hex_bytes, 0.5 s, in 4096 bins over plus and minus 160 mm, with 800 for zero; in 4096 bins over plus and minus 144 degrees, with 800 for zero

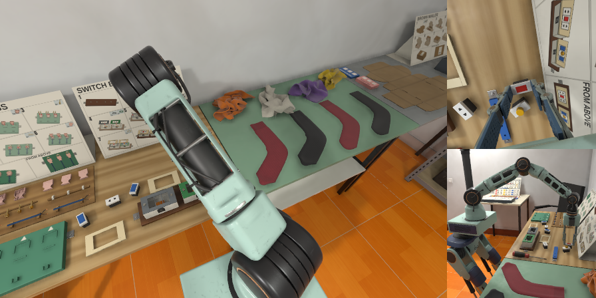R -223 643 603, 0 100 0, -46 0 89, 43. Base. Camera 688, 0 76 65, 100 0 0

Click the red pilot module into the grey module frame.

8077F97B2800800800C1F800800800
